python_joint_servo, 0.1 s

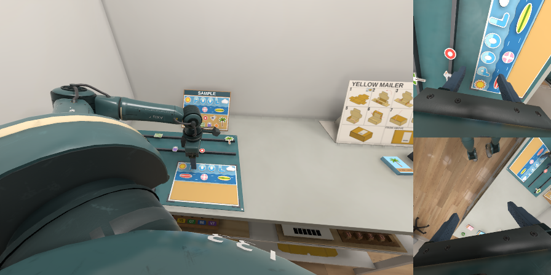R joints 152 16 -122 77 -32 99 -132, 407 -85 505, 0 0 -100, 0 100 0, 110. L joints 41 81 -62 114 -105 74 -15, 351 389 52, 0 0 -100, -75 -66 0, 71. Torso joints 468. Base. Head 45 42. Camera 88 59 548, 53 52 -67, 71 -71 0
right.servo_j([2.651, 0.272, -2.130, 1.338, -0.559, 1.720, -2.307])
right.gripper.move(0.110)
left.servo_j([0.723, 1.415, -1.087, 1.994, -1.829, 1.295, -0.266])
left.gripper.move(0.071)
torso.move(0.468)
base.move(0.000, 0.000, 0.000)
head.move(0.785, 0.735)

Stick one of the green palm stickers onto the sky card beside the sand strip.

left.servo_j([0.675, 1.548, -1.093, 1.931, -1.740, 1.185, -0.431])
